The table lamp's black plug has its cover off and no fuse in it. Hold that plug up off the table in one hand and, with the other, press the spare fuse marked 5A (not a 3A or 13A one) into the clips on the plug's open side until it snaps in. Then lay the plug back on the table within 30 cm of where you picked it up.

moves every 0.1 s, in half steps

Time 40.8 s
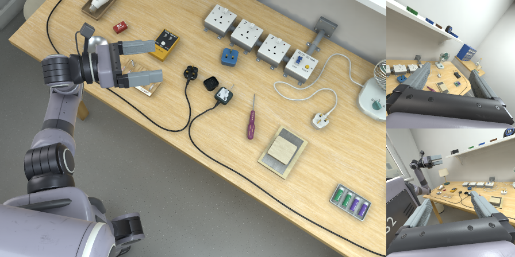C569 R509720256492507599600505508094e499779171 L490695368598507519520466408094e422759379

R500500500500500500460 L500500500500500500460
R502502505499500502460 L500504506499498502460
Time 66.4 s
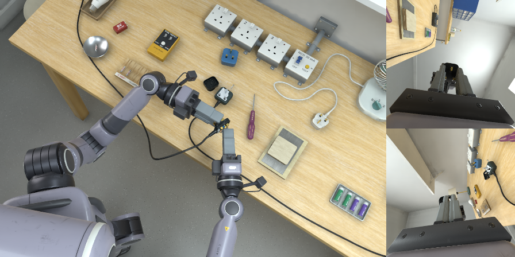C569 R534756350497499600497600501005e512755226 L530751354586502449502400499028e434791347

R497498497500498500510
R497498497500498500508
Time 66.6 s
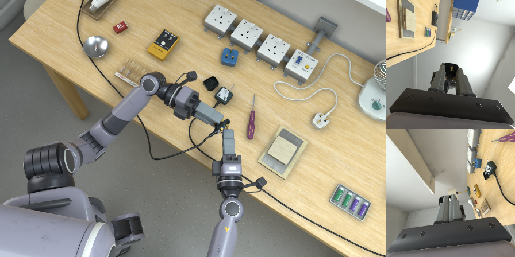C569 R534756349497500600497600500005e512755225 L530751353585502448502400499028e434791347

hold
hold
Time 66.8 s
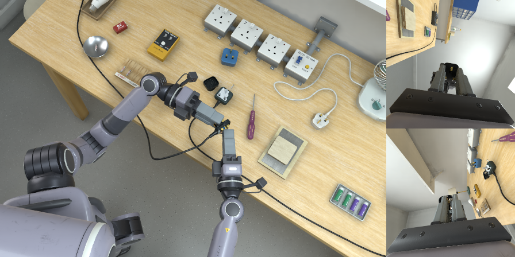C569 R534756349497500600497600500015e513755225 L531751353585502448501400499028e435791346

R500500500
R504500495
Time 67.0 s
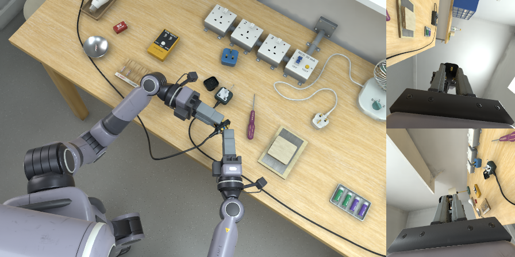C569 R534756349497499600497600500013e513755225 L531751353585502448502400499028e435791346

R509500488 L500498500501500498500
R510500491 L500498500
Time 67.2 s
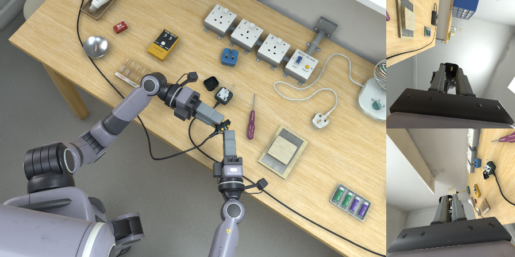C569 R535756348496499600497600500013e513755224 L531751353585501448501400499028e435791346

R506500496
hold
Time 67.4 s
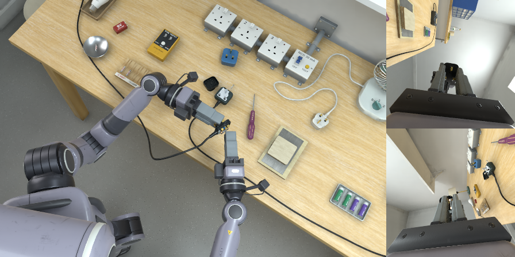C569 R535756347496499600498600500013e513755224 L531751353585501448501400499028e435791346

R503500499
R502500501500502500487
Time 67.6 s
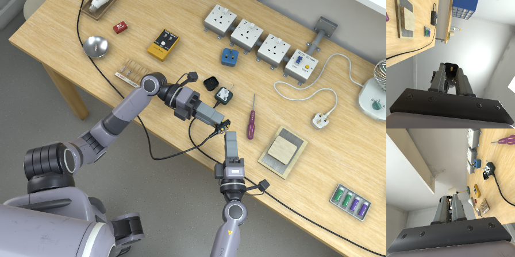C569 R535756347496499600497600500013e513755224 L531751353585501448501400499028e435791346

hold
hold
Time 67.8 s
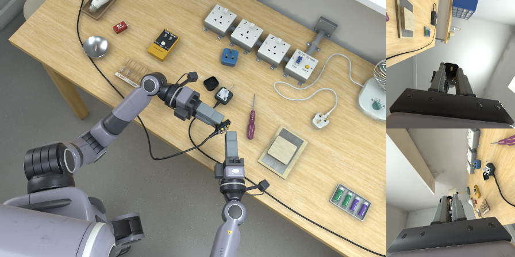C569 R535756347497499600498600500013e513755224 L531751353585501448501400499028e435791346

hold
hold
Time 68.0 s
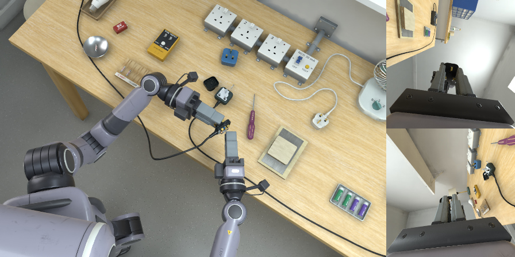C569 R535756347497499600498600500000e513755224 L531751353585501448501400499028e435791346

hold
hold
R497500503
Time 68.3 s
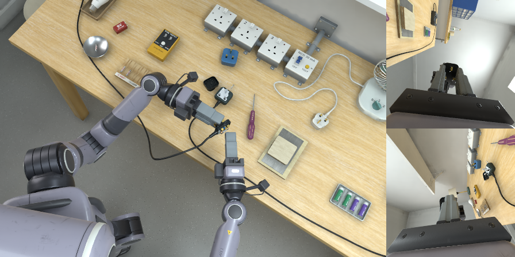C569 R535756347497499600498600500000e513755224 L531751353585501448501400499028e435791346

R495500507
R494500509
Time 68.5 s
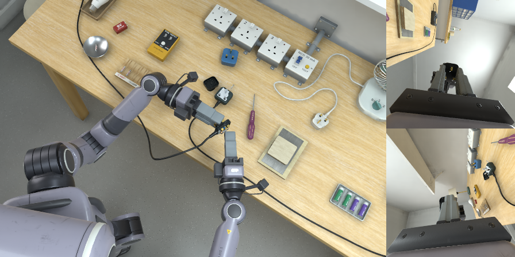C569 R535756348497499600497600500000e513755225 L531751353585501448501400499028e435791346

R492500510
R489500513
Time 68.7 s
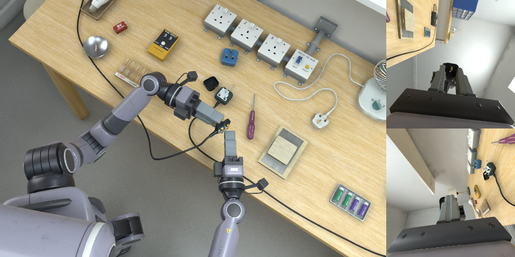C569 R535756349498499600497600500000e513755225 L531751353586502448501400499028e435791346

R485498516
R484498518
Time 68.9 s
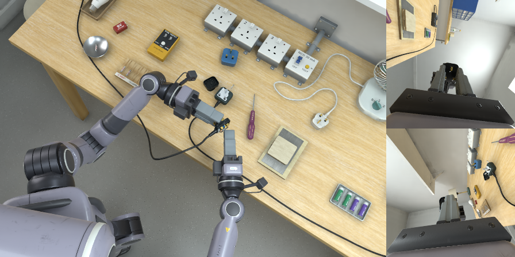C569 R534756349498500600497600500000e512755226 L530751354586502448501400498028e434791347

R485498516
hold
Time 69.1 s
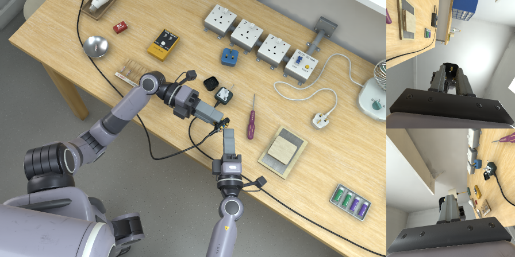C569 R534756350498500600497600500000e512754226 L530751354586502449501400498028e434791347

R485498511
hold
hold
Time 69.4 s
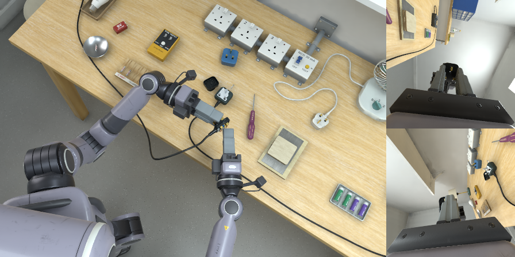C569 R534756350498500600497600500000e512754226 L530751354586502449501400498028e434791347

R490498505
R494498500
